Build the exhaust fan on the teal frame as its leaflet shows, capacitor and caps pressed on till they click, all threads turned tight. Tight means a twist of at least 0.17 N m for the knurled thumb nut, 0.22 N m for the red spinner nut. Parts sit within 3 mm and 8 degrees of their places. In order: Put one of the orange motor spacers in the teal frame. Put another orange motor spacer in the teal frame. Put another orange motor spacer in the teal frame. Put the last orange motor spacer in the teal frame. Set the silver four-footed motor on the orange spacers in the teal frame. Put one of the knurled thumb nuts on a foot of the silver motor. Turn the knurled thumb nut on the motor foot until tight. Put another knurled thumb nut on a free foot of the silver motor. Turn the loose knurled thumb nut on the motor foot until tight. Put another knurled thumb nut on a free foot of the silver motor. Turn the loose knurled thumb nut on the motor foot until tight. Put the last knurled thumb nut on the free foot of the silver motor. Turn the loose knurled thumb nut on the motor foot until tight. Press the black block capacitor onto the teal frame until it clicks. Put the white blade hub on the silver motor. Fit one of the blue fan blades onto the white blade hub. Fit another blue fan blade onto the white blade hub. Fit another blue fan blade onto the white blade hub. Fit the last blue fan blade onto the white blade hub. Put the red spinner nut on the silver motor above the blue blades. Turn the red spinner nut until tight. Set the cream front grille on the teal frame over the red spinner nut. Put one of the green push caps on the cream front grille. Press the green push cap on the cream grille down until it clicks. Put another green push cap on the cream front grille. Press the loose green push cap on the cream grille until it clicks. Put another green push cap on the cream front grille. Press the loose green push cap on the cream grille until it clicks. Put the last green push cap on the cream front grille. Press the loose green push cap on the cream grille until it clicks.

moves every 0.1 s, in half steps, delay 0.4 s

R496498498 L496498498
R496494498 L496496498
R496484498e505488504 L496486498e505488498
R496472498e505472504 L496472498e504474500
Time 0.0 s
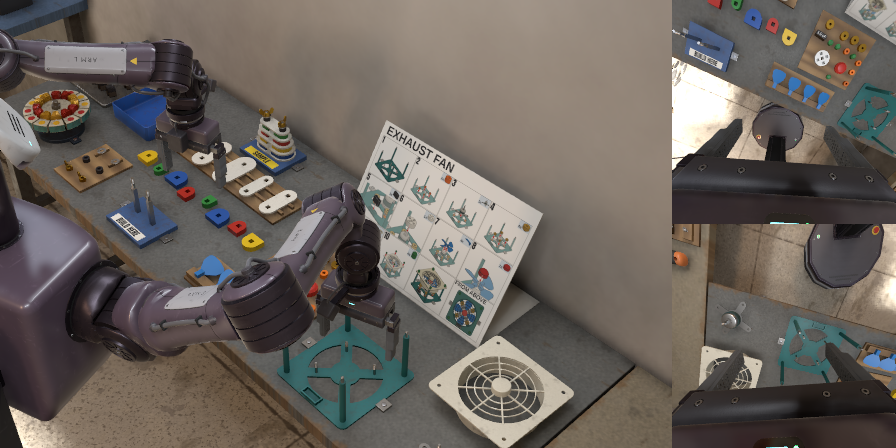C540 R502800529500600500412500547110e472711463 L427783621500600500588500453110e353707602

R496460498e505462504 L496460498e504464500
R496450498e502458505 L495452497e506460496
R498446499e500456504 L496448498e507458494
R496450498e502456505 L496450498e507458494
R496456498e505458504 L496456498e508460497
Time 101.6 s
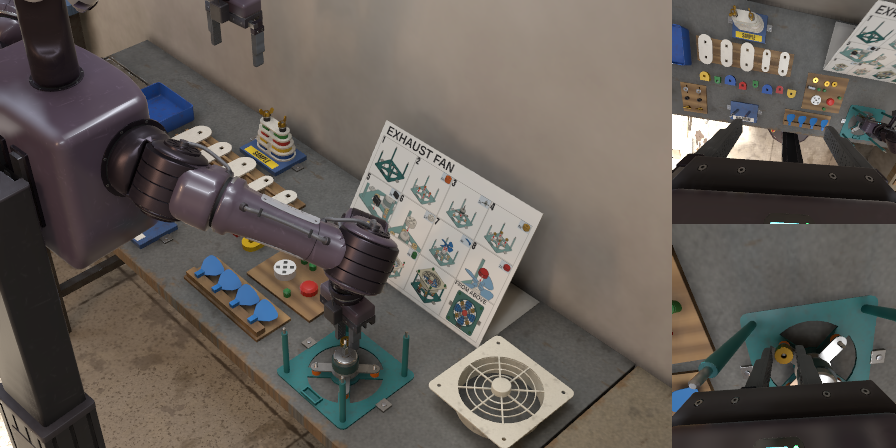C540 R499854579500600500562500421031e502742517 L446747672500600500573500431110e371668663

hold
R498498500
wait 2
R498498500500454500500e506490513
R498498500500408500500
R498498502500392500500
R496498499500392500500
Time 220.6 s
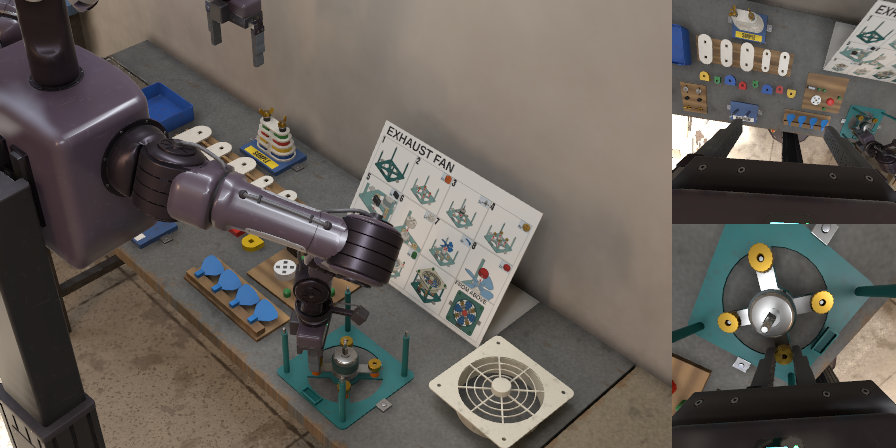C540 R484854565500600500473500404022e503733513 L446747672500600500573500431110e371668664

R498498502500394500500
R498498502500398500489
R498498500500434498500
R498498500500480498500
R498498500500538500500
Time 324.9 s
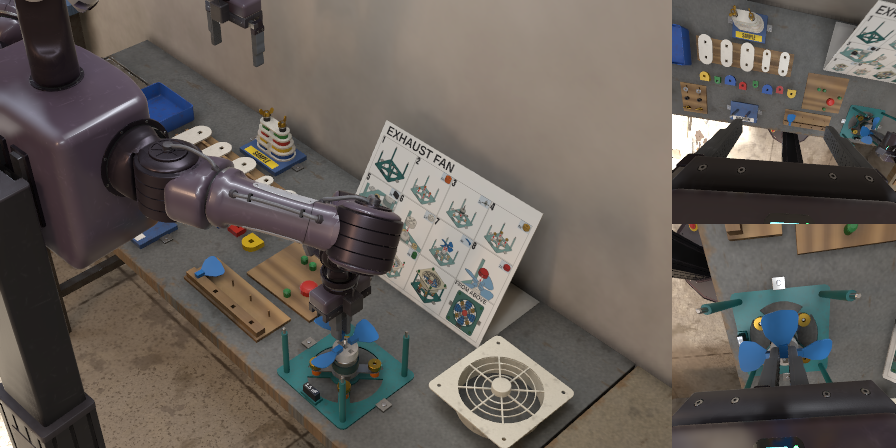C540 R495835567501600500575500566011e503722507 L446747672500600500573500431110e371668664

R498506500
R498502500
hold
hold
R496500501
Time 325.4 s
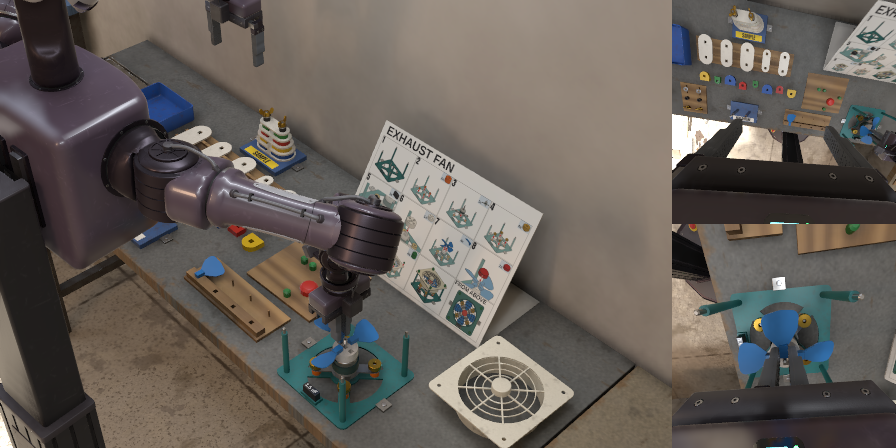C540 R495836567500600500575500566011e503723508 L446747672500600500573500431110e371668663

hold
R496498497
hold
R498498498
hold
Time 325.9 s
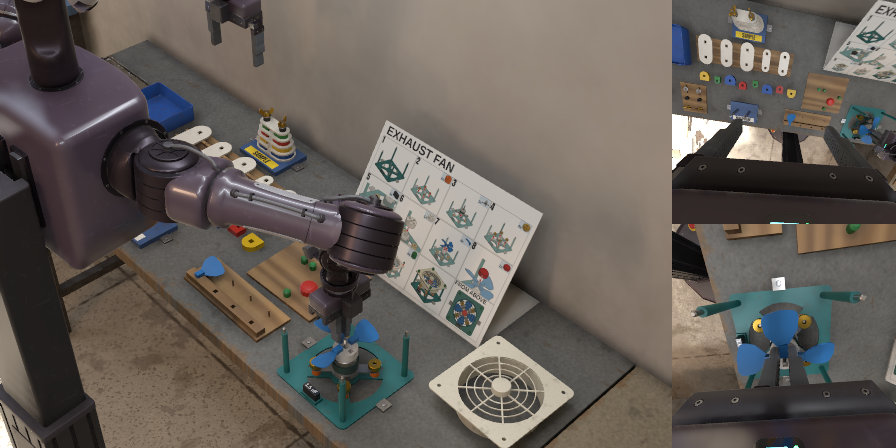C540 R495837567500600500575500566011e503723508 L446747672500600500573500431110e371668663

R500500500
hold
R498502500
R496504499
R496504499
R498502500
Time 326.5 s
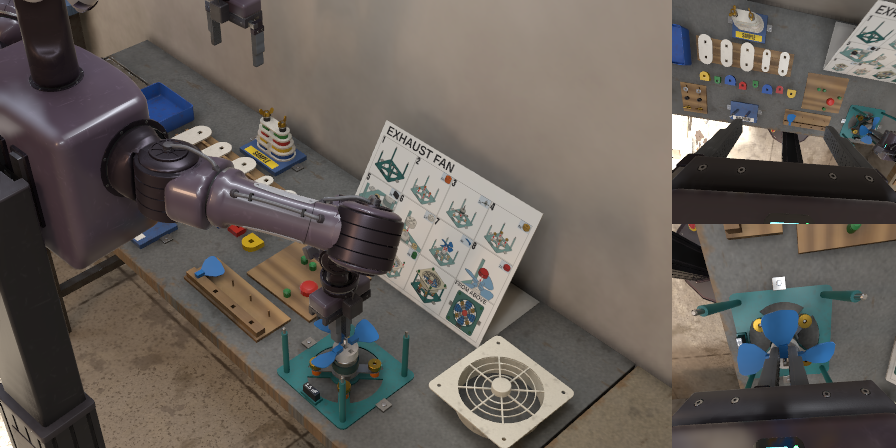C540 R495837567500600500575500566011e503723508 L446747672500600500573500431110e371668663

R498502500
hold
R498500500500500500510
R498498500500500500506
hold
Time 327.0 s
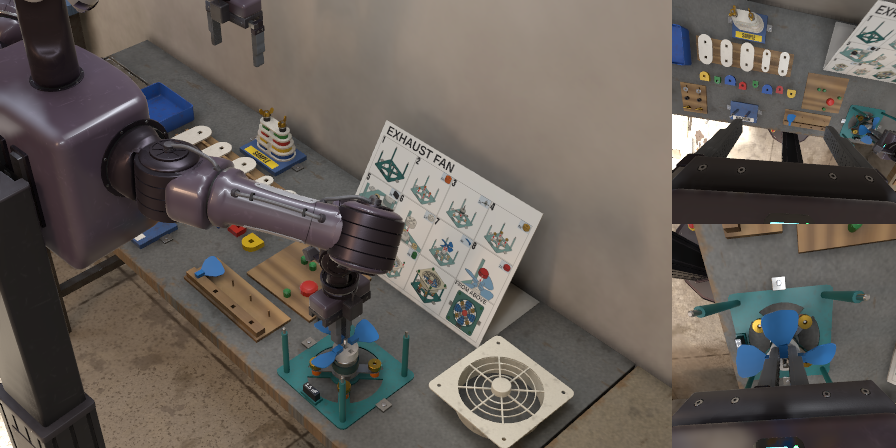C540 R495838567500600500575500566011e503723508 L446747672500600500573500431110e371668663

hold
hold
hold
hold
hold
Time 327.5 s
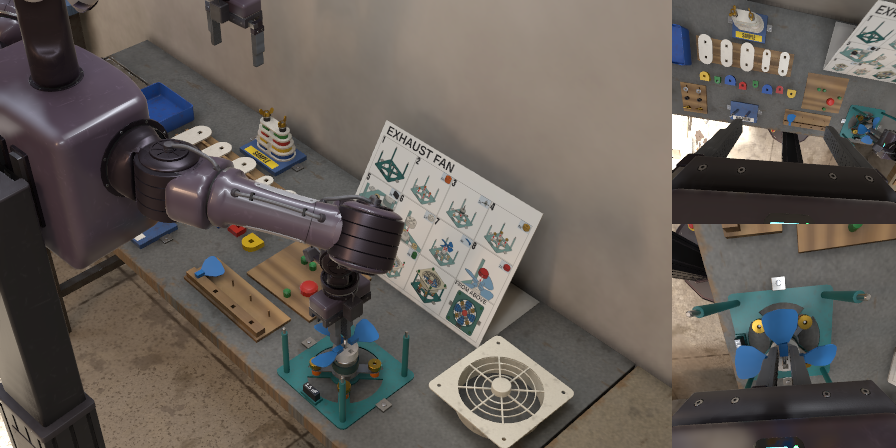C540 R495839567500600500575500566017e503723508 L446747672500600500573500431110e371668663

R496498501
hold
R496498501
hold
hold
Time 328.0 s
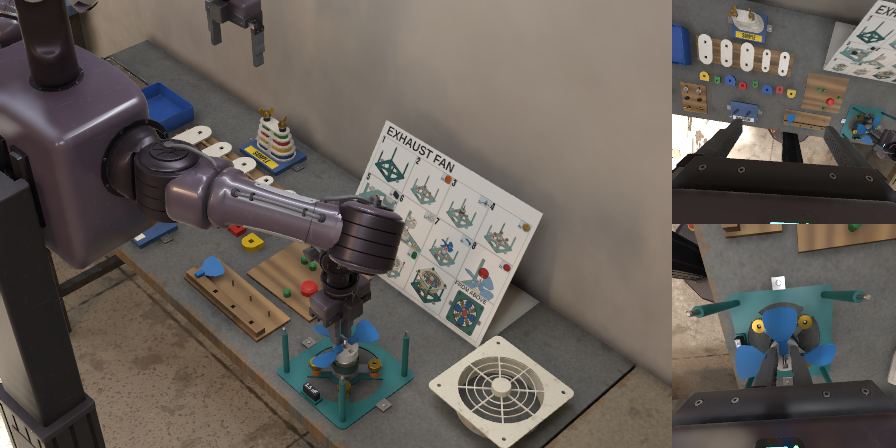C540 R495839567500600500575500566017e503723508 L446747672500600500573500431110e371668663

R496484501498500498500
R489470506496504497504
R467470525496520497500
R440476544498536500500
R418486563498546500500
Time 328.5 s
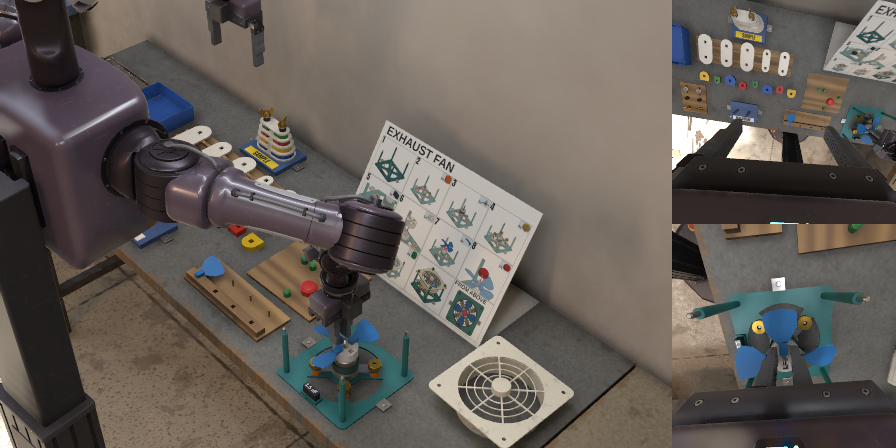C540 R495838567500600500575500566017e503723509 L446747672500600500573500431110e371668663

R406494573498554500500
R401498578500560500500e508526619
R401498578500560500500
R401498576500560500500
R401498576500560500500
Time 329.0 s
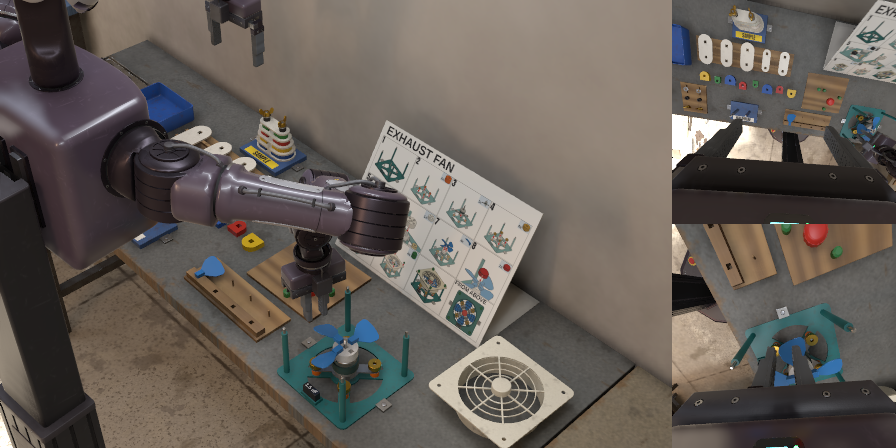C540 R481832579501600497591500542021e506724520 L446747672500600500573500431110e371668663

R401498576500560500500
R401498578500560500500e451518617
R401500578500560500500e442490624
R403502577502560498500e434494610
R406512575502558498500
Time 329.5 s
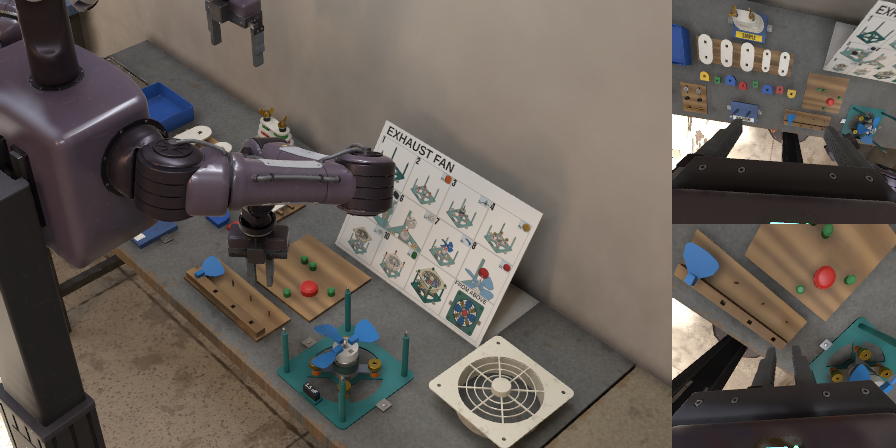C540 R455832601499600497599500487021e504734552 L446747672500600500573500431110e371668663

R411528568500554500500e423534572
R435552549500540500500e433536549
R460566530502526500500e449540526
R484558511502512500500
R496540501
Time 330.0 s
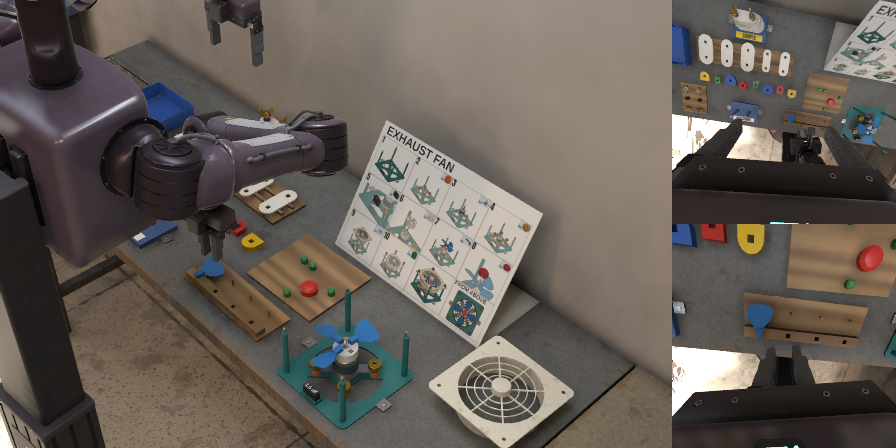C540 R428835622499600497577499436021e487738582 L446747673500600500573500431110e371668664

R500520498502500500500
R501506496
hold
hold
hold
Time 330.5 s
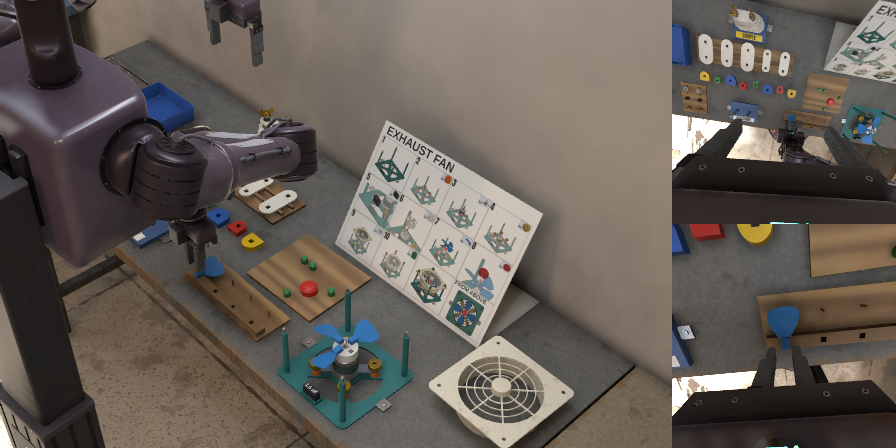C540 R420849629498600498565499424021e474746589 L446747673500600500573500431110e371667664

hold
R503498496
R503498494
hold
hold
hold
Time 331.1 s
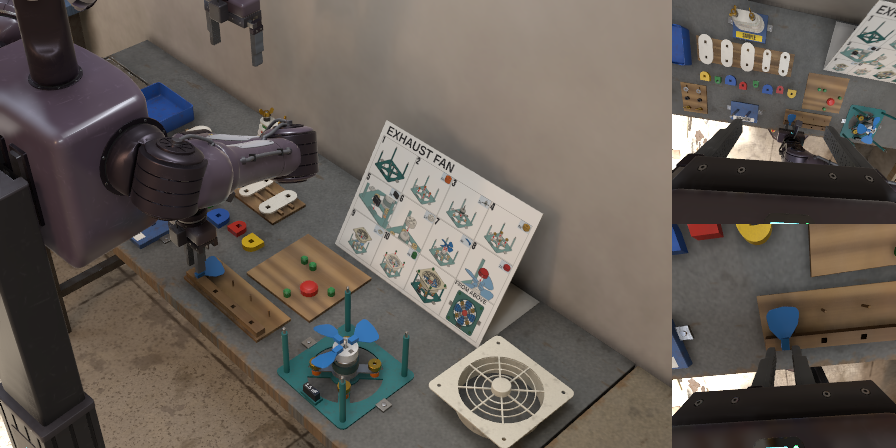C540 R420849628498600498565500424021e474747589 L446747673500600500573500431110e371668664

R500510498500502500500
R501522496500504500500
R501522496
R500516498
R500510498
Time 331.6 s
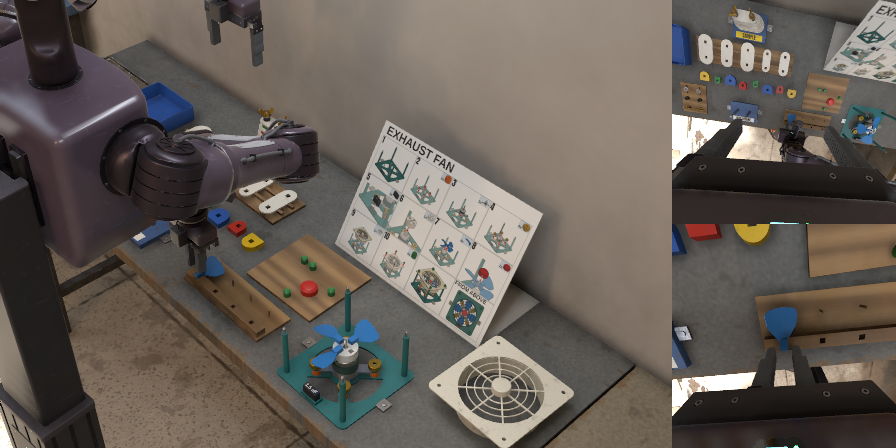C540 R421849628498600498565500424021e474747589 L446747673500600500573500431110e371668664

R499506496
hold
R500500498
R500498498500502500479
R500498498
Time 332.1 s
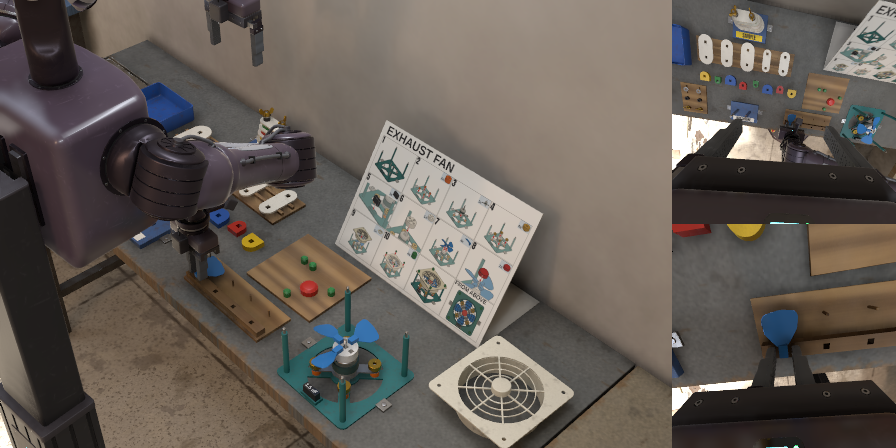C540 R421854628498600498564500423021e473749588 L446747673500600500573500431110e371668664

hold
hold
hold
hold
hold
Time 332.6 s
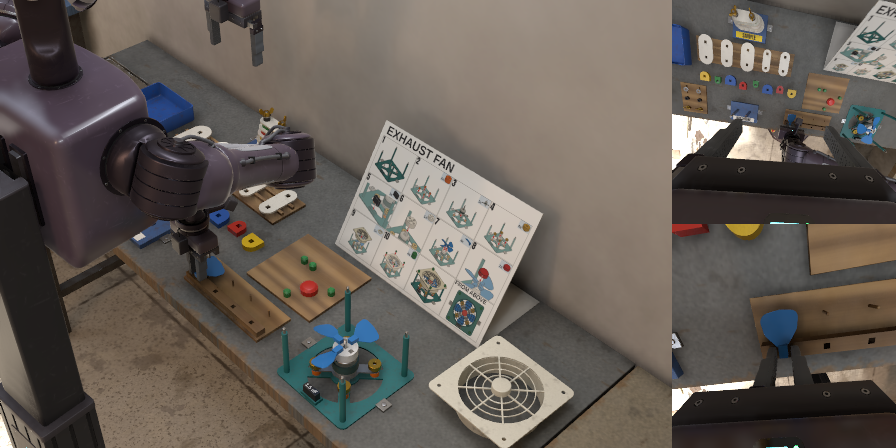C540 R421854628498600498563500422012e473750588 L446747673500600500573500431110e371668664

hold
R500484498
R500464498
R503438496502500498500
R506418491502502498500
R519400483500510498500e538428501
R534396469500520498500e545402498
R558418449500532498500e560410470
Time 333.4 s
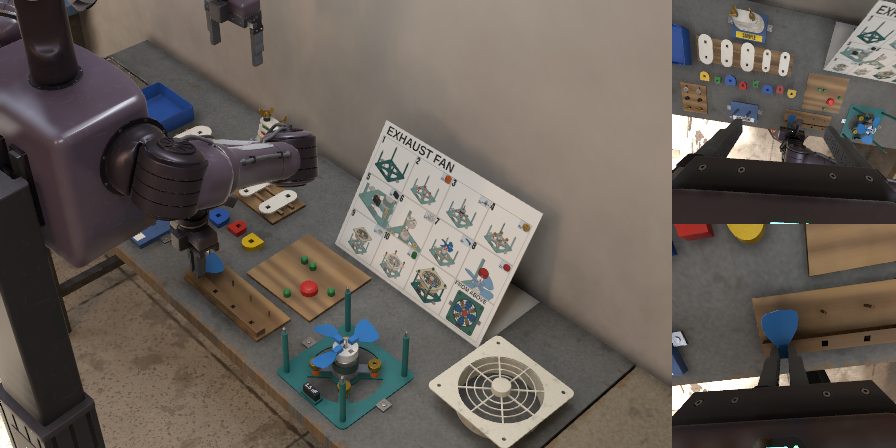C540 R421850628498600498563500422011e474748588 L446747673500600500573500431110e371667664

R579448429498542498500e569428443
R591474420498550500500e573456417
R594492417500552500500
R594500417500552500500
R593500419498554500500
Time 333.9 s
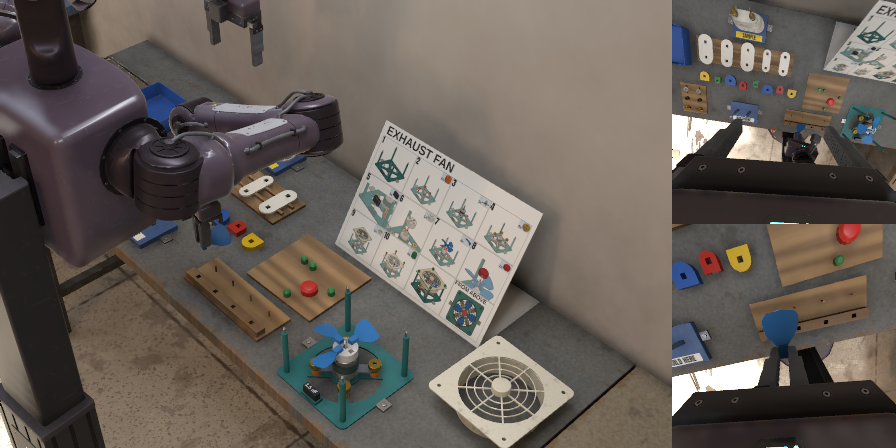C540 R429826622500600500551500414011e486729585 L446747673500600500573500431110e371668664

R593500419498554500500
R593500421500552500500
R593498419500552500500
R593498419500552500500
R593500419498552500500
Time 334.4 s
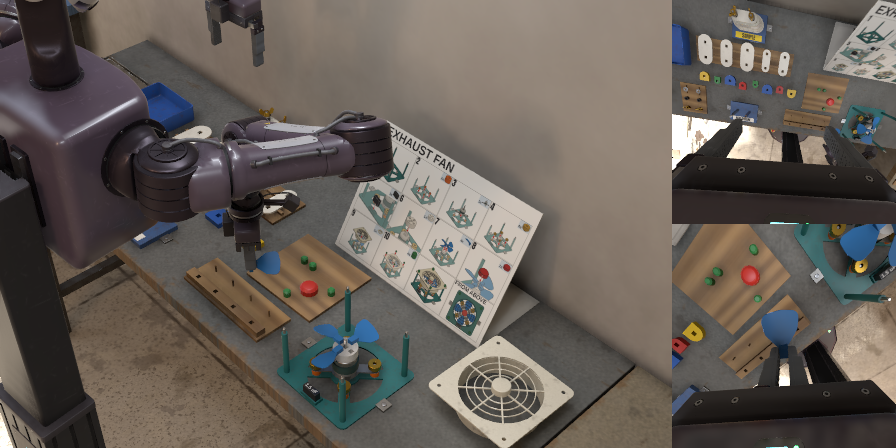C540 R455823600500600500504500400011e504723556 L446747672500600500573500431110e371668663

R593502419498552498500
R591512422500552498500
R583524429500548500500
R558538449498534500500
R531544473498518498500
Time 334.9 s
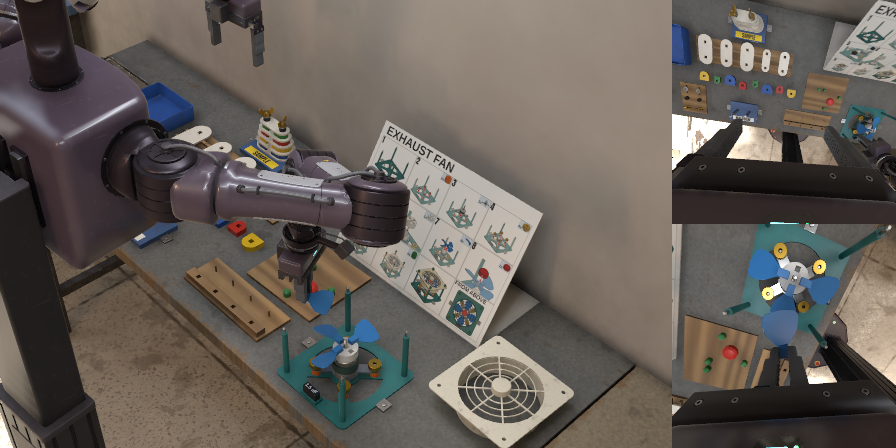C540 R481823578499600500455499411011e506721517 L446747672500600500573500431110e371668664

R512540490500508498500
R500526498e505504515
R496512499e505500515
hold
hold
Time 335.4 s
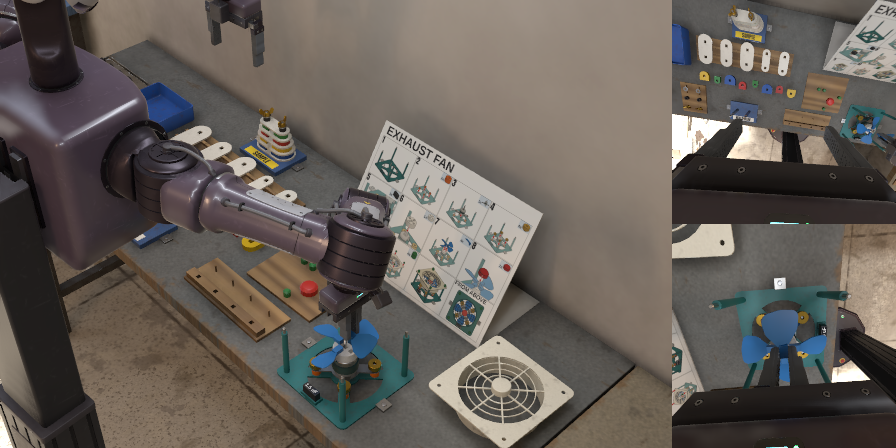C540 R500831562499600499426499433011e499722500 L446747672500600500573500431110e371668663

hold
hold
R498498502
R495498503
R495498505
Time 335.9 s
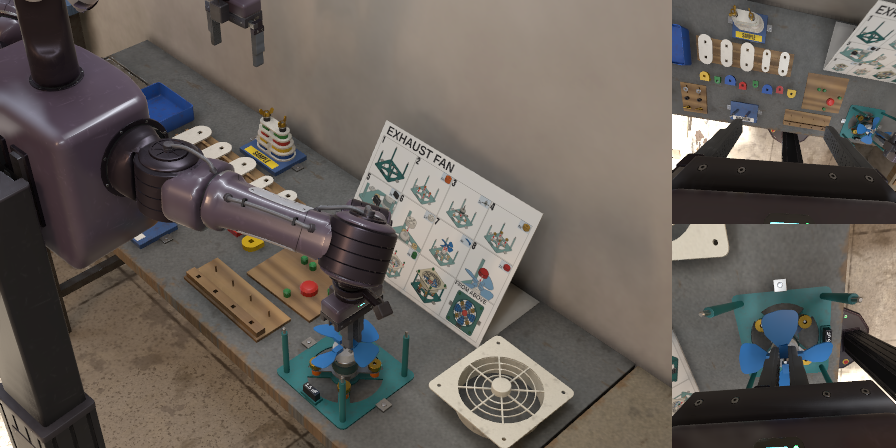C540 R500835561500600500425500434011e500722501 L446747672500600500573500431110e371668664

hold
hold
hold
R496502499
R496506499
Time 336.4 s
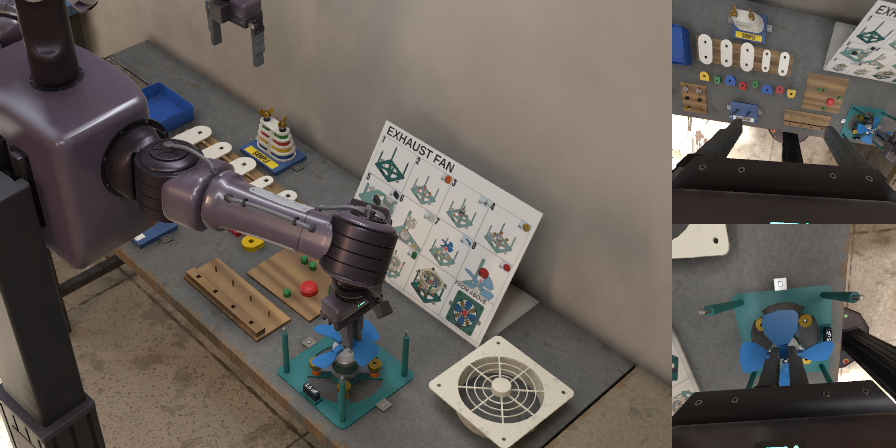C540 R500835562500600500425500434011e500722501 L446747672500600500573500431110e371668664

R496508499
R496506499
hold
R496500497
hold
R498500498
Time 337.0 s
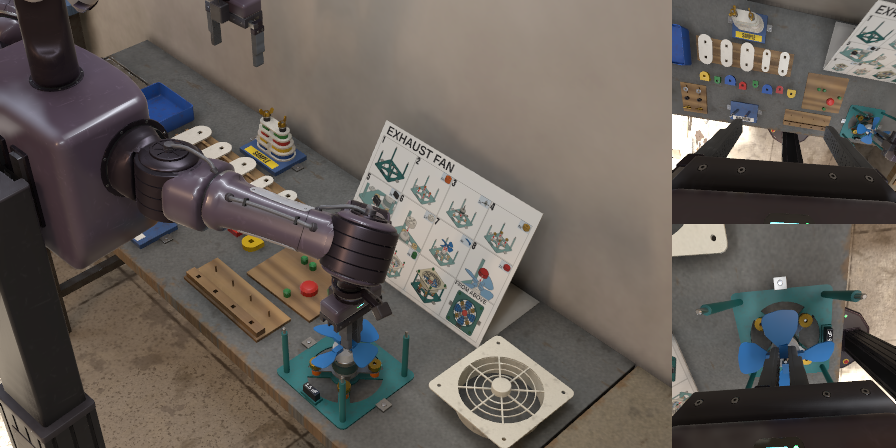C540 R500837562500600500425500434011e501723502 L446747672500600500573500431110e371668664

hold
R500498502
hold
R495498503
hold
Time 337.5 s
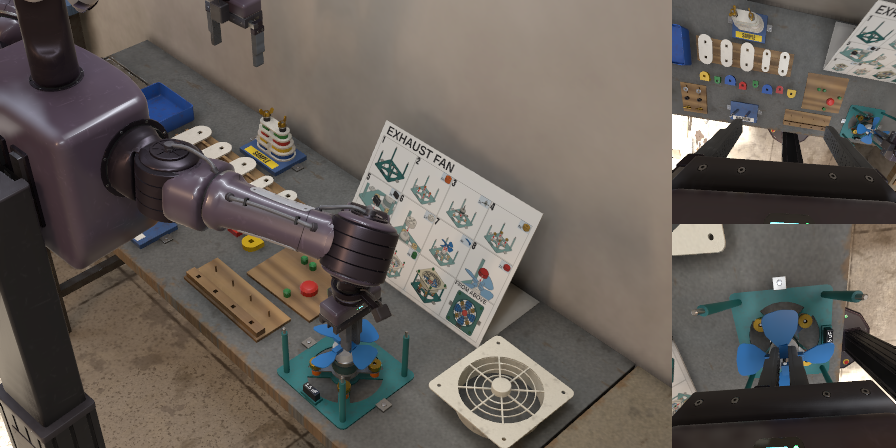C540 R500837562500600500425500434011e501723502 L446747672500600500573500431110e371668664

R494500499
hold
R496500499
R498502500
R498504500
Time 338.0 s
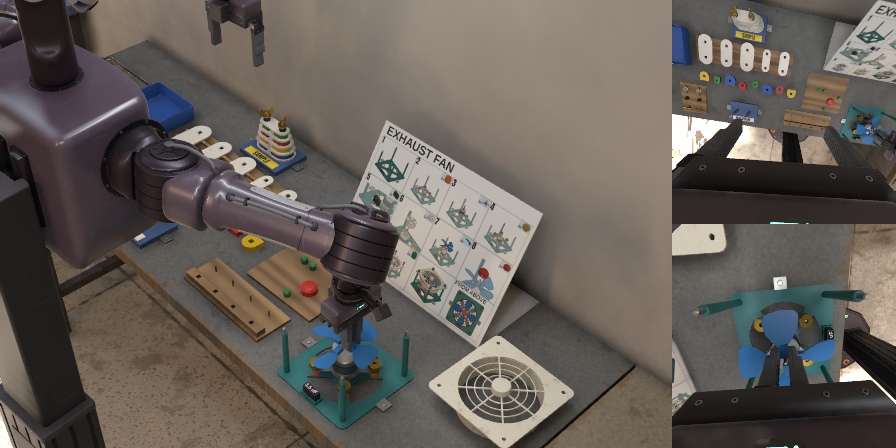C540 R500837562500600500425500434011e501723503 L446747672500600500573500431110e371668664

R498504500
R498502500
R498500500
R498500500500500500510
R498498500500500500506
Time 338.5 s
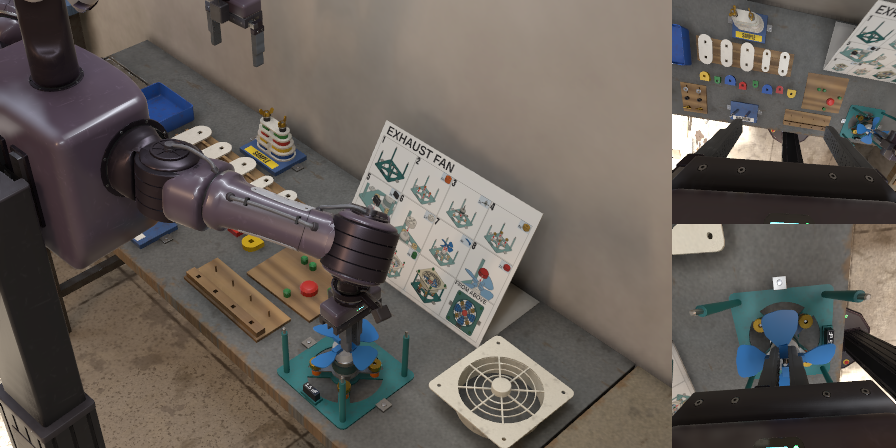C540 R500838562500600500425500434011e501723503 L446747672500600500573500431110e371668664

hold
hold
hold
R496500499
hold
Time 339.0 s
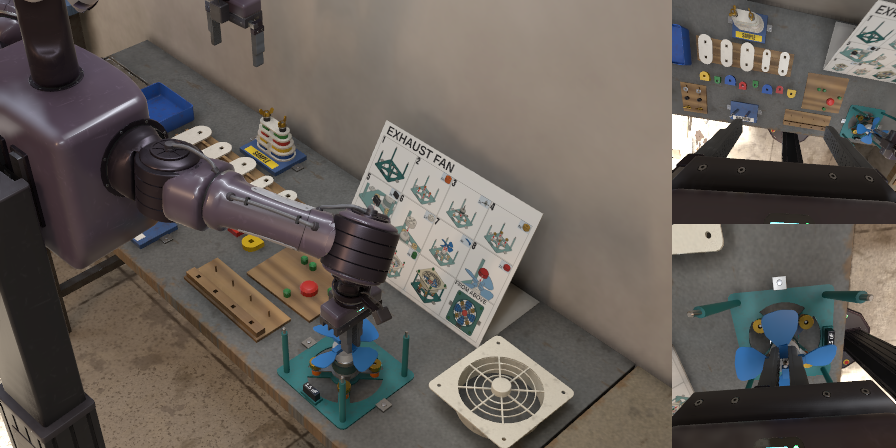C540 R500839562499600500425499434011e501723503 L446747672500600500573500431110e371668664

hold
R494484499
R491470505500496500531
R477468526500482498500
R457474549498468498500
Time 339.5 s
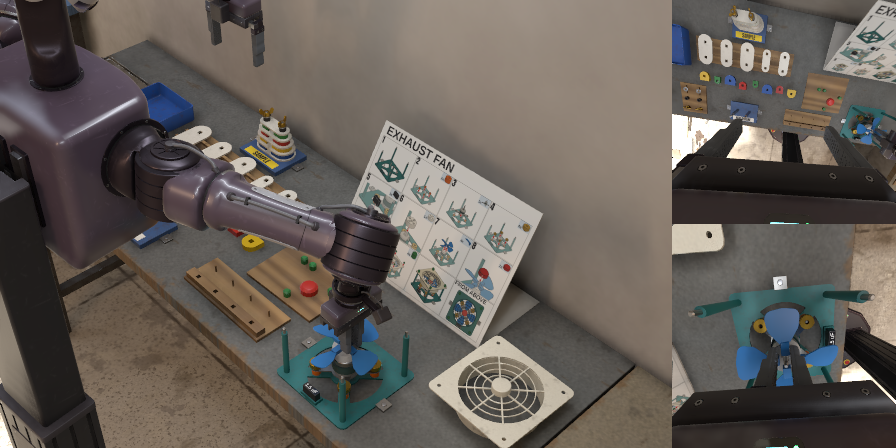C540 R500839562499600500425500434016e501723503 L446747672500600500573500431110e371668664

R446484578498454500500e531504589
R441494595500442500500e531504615
R447498605500438500500
R458498611500438500500
R466500612500438500500
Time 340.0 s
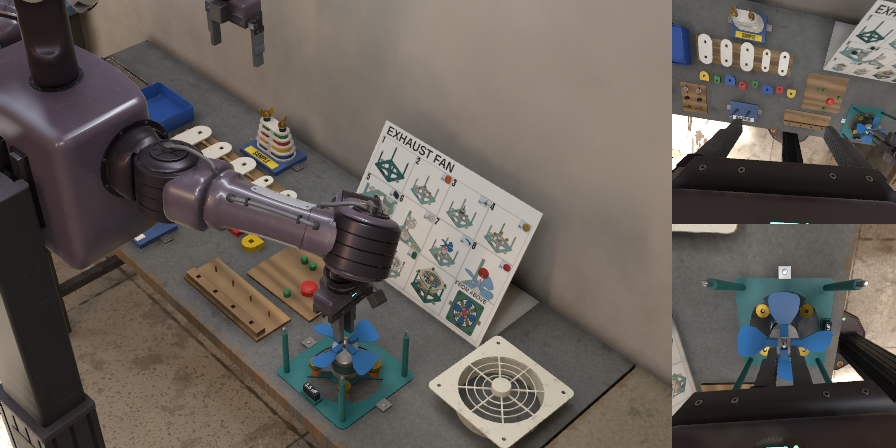C540 R495833568500600500434500425021e502723506 L446747672500600500573500431110e371668664

R473502611500438500500
R477518610502440500500e479508618
R481538598502446500500e468518612
R486556571500462500500e467532586
R491566539502480500500e472538554
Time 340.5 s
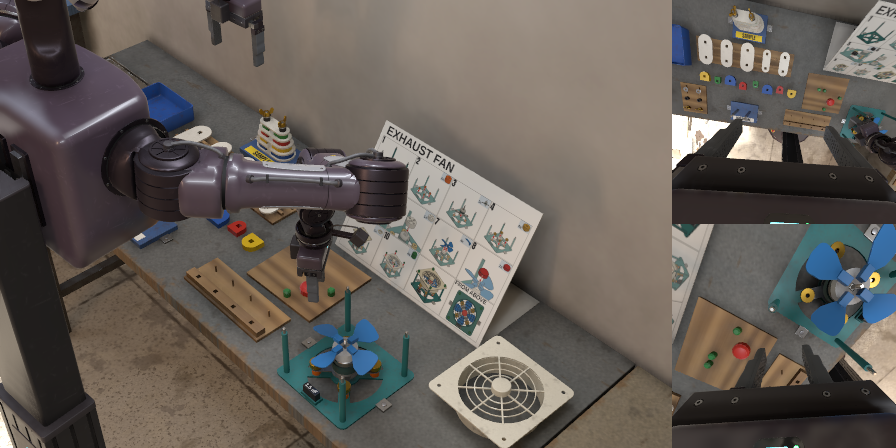C540 R483833597500600499486499401047e507724539 L446747672500600500573500431110e371668664

R496556513502492500500
R500538500
R501518496
hold
hold
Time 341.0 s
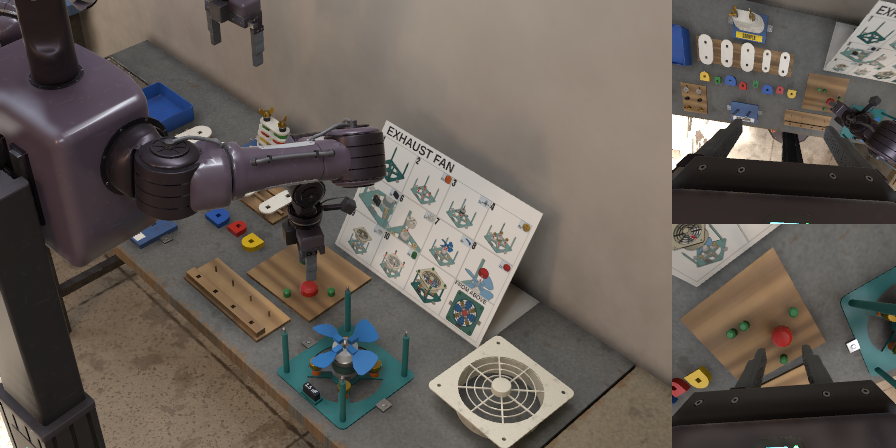C540 R479845620500600499528499404047e500730564 L446747673500600500573500431110e371667664

hold
hold
hold
R499498496
hold
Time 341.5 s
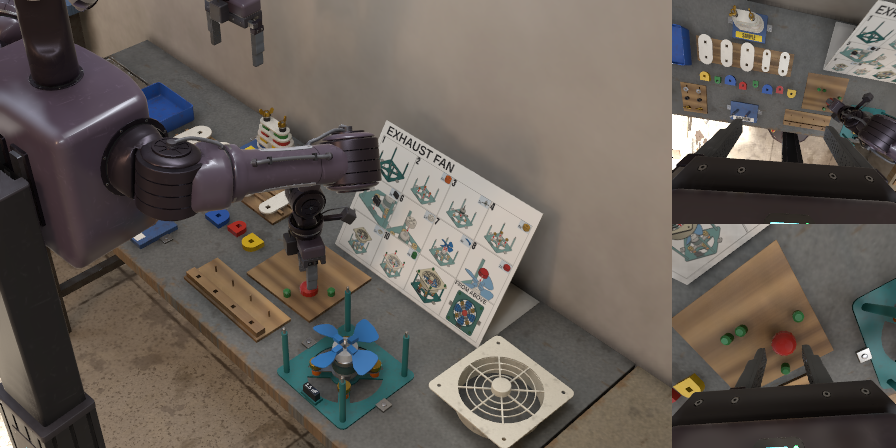C540 R479850620500600500529500404047e499733565 L446747672500600500573500431110e371667664

R499500496
hold
hold
hold
R498512500
R500526500
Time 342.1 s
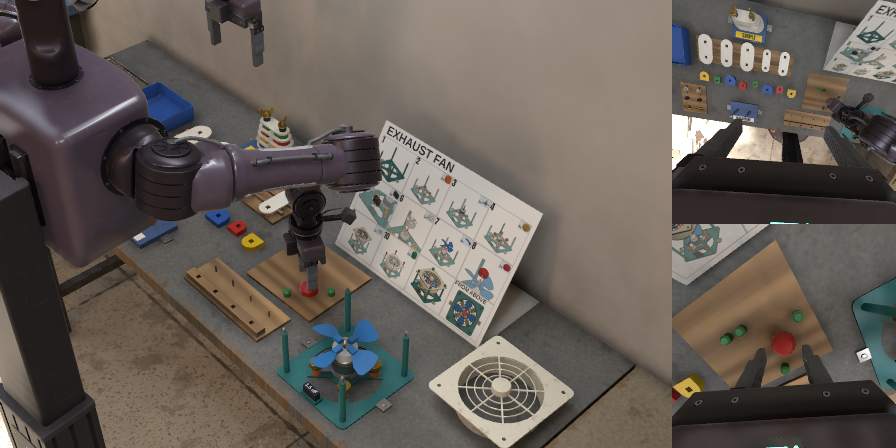C540 R479850619500600500529500404047e499733565 L446747672500600500573500431110e371667664

R498528498500498500500
R498522498
R498514500
R498508498
R498504498
hold
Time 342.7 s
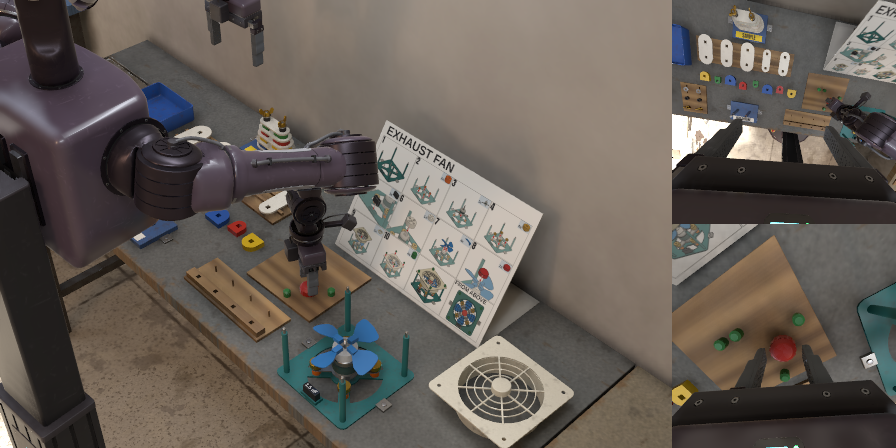C540 R479855619500600500530500404047e498736566 L446747672500600500573500431110e371667664

hold
R498498500500500500476
hold
hold
hold
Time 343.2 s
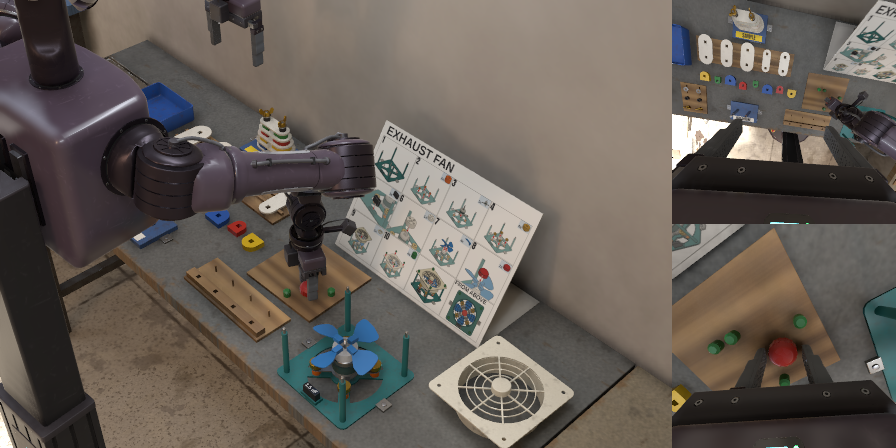C540 R479857620500600500530500405047e497738567 L446747672500600500573500431110e371667664

hold
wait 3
R500482498
R500462498
R501436494500496498500
R500416488500490500500
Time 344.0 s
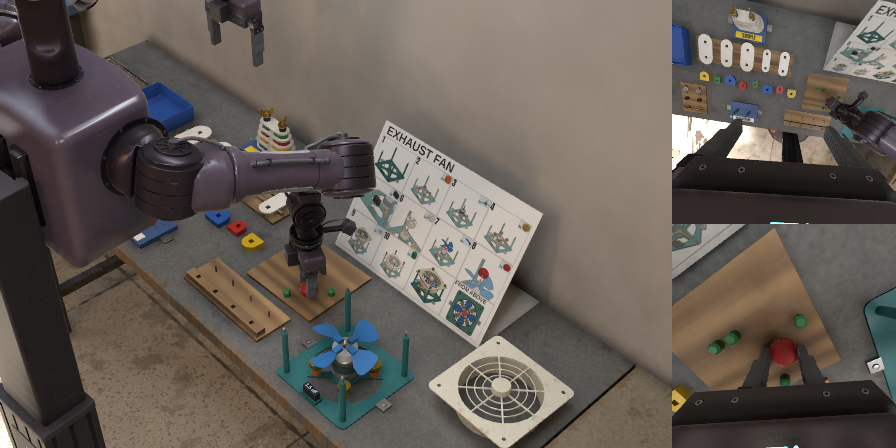C540 R479857620500600500530500405036e497738567 L446747672500600500573500431110e371667664

R507402473500472500500e526430466
R512398455500454500500
R519420436498434500500
R523454425498420500500e520464430
R524478421500414500500e515486424
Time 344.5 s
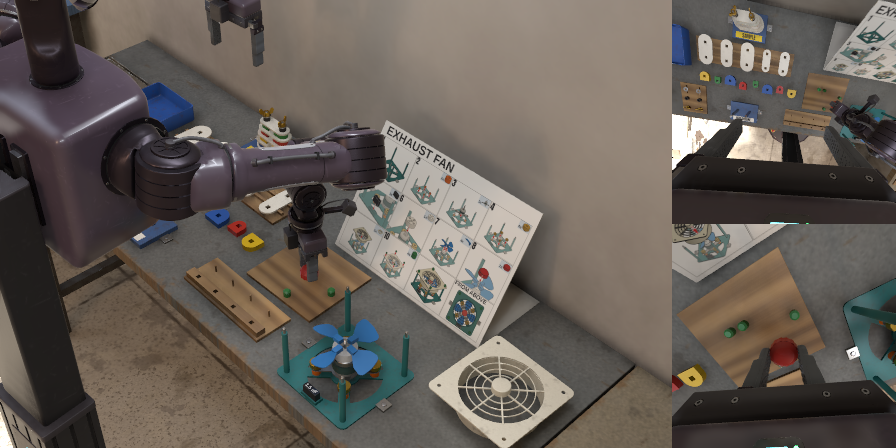C540 R480842618500600500536500407036e501730563 L446747672500600500573500431110e371667664

R526494421500414500500e512502419
R524500421500414500500e507508416
R524500421500414500500e501508413
R524498423498414500500e495514412
R524498423498414500500e490510415
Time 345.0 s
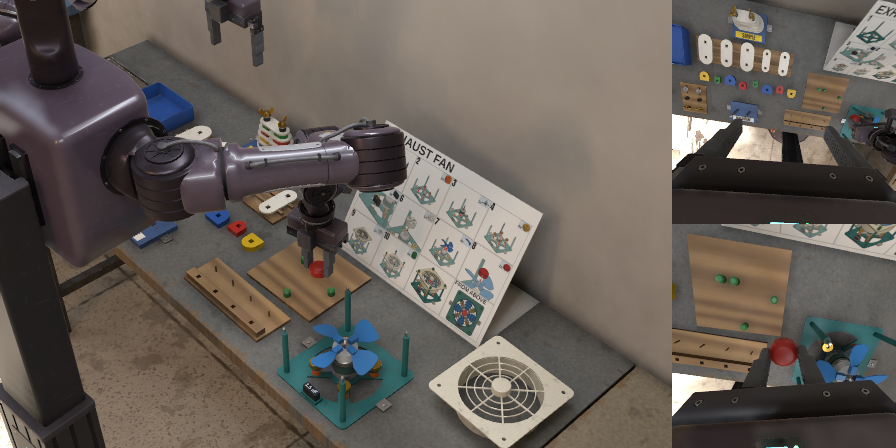C540 R486826600500600501587500451036e507716544 L446747672500600500573500431110e371667664

R522502423500412500500e482504418
R523504425500414500500e478508419
R520512432498426500500
R516520446498440498500
R509522469500464498500
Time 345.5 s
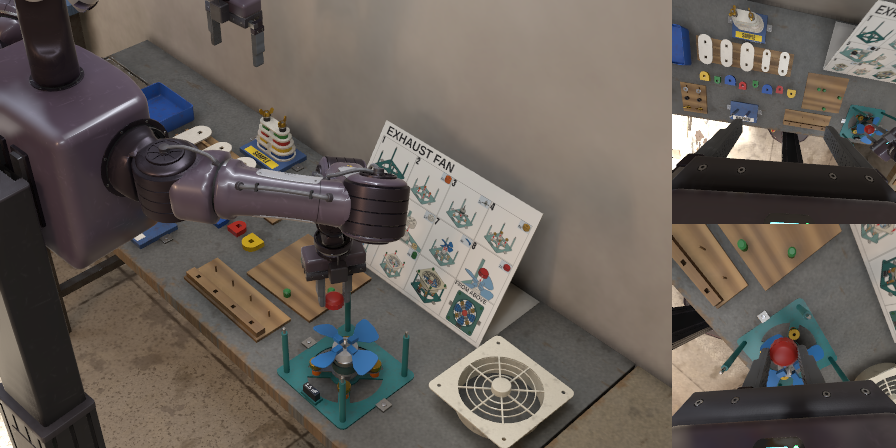C540 R493827578500600500595500531036e506718518 L446747672500600500573500431110e371668664

R500520490500486500500
R496512499
hold
hold
hold
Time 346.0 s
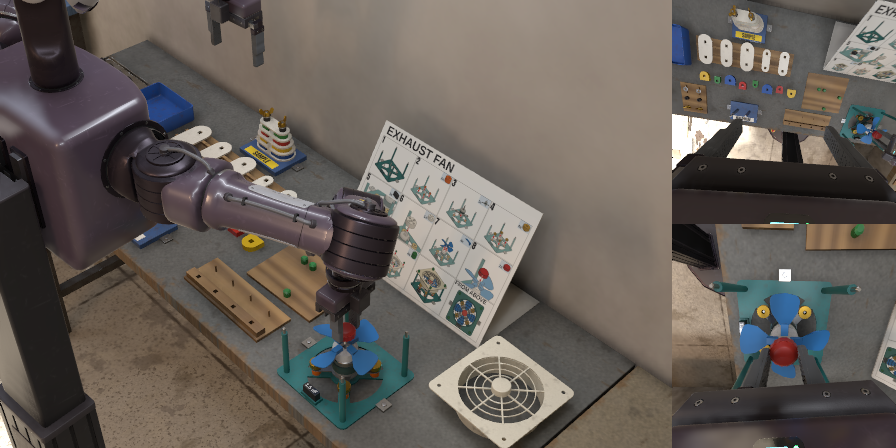C540 R498831564500600500567500575036e501720502 L446747672500600500573500431110e371668663

hold
R498498500
hold
R498498502
hold
